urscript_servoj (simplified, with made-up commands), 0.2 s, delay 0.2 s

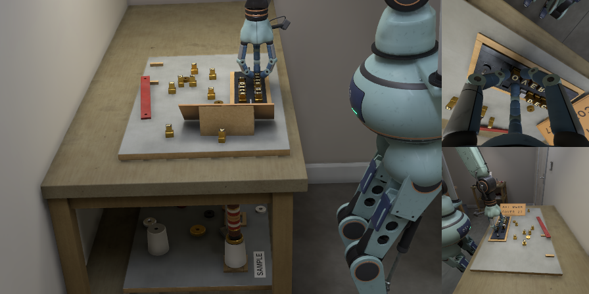R joints 9 22 132 2 21 -100, 352 -57 61, 1 0 -100, 2 100 0, 22, tips 0 -19 147, 16 9 147, -17 9 146. Torso joints 316. Base. Camera 390 1538 722, 4 -87 -49, -100 -2 -4
servoj([0.1577, 0.3904, 2.3035, 0.0348, 0.3623, -1.7454])
rq_move(216)
set_thumb([0.000, -0.019, 0.147])
set_index([0.016, 0.009, 0.147])
set_middle([-0.017, 0.009, 0.146])
set_torso([0.316])
set_base([0.000, 0.000, 0.0000])

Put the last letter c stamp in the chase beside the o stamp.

servoj([0.1613, 0.3640, 2.2601, 0.0466, 0.4277, -1.6663])
set_index([0.017, 0.009, 0.147])
